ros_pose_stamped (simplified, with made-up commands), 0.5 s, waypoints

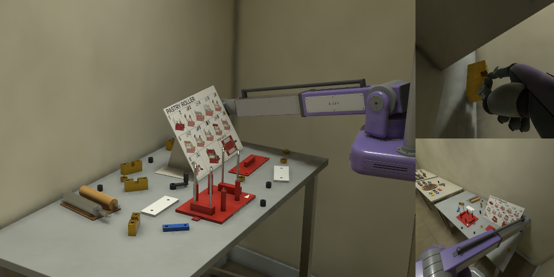R 922 -196 887, 63 5 -77, 34 87 34, 0, tips 33 78 94, 28 110 116, 5 29 74, -8 26 69, -19 28 64. Base. Camera -103 2275 1800, 32 -89 -32, -94 -35 1
pose: {position: {x: 0.9219, y: -0.1960, z: 0.8865}, orientation: {x: 0.226, y: 0.914, z: 0.108, w: 0.319}}
gripper: {position: 0.0000}
thumb: {thumb_x: 0.0329, thumb_y: 0.0777, thumb_z: 0.0944}
index: {index_x: 0.0282, index_y: 0.1103, index_z: 0.1159}
middle: {middle_x: 0.0052, middle_y: 0.0291, middle_z: 0.0743}
ring: {ring_x: -0.0080, ring_y: 0.0260, ring_z: 0.0687}
little: {little_x: -0.0191, little_y: 0.0285, little_z: 0.0645}
base: {forward: 0.0000, left: 0.0000, turn_left: 0.000}

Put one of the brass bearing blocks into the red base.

pose: {position: {x: 0.9174, y: -0.2147, z: 0.8848}, orientation: {x: 0.234, y: 0.912, z: 0.100, w: 0.322}}
thumb: {thumb_x: 0.0330, thumb_y: 0.0779, thumb_z: 0.0944}
index: {index_x: 0.0291, index_y: 0.1112, index_z: 0.1149}
middle: {middle_x: 0.0052, middle_y: 0.0291, middle_z: 0.0742}
ring: {ring_x: -0.0082, ring_y: 0.0260, ring_z: 0.0683}
little: {little_x: -0.0183, little_y: 0.0284, little_z: 0.0652}
base: {forward: -0.0002, left: 0.0003, turn_left: 0.000}
